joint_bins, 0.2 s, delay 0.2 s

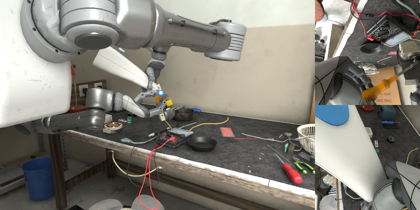R joints 75 39 -63 104 88 -80 32, 580 -19 222, -42 -19 -89, 55 72 -42, 3, tips 18 43 130, 25 66 133, 6 59 131, -11 66 129. L joints 27 23 -69 119 -30 -44 -90, 532 -103 219, 81 -41 41, -8 62 78, 21, tips 15 -30 133, 25 -66 135, 7 -69 134, -11 -68 131. Torso joints 675. Camera -220 -582 389, 82 53 -22, 54 -84 -1

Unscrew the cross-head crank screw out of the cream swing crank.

128 128 128 128 128 128 128 0 128 128 127 128 128 128 128 128 128 128 128 128 136 151 123 129 137 162 125 16 128 128 128 128 128 128 128 128 128 128 128 128 128
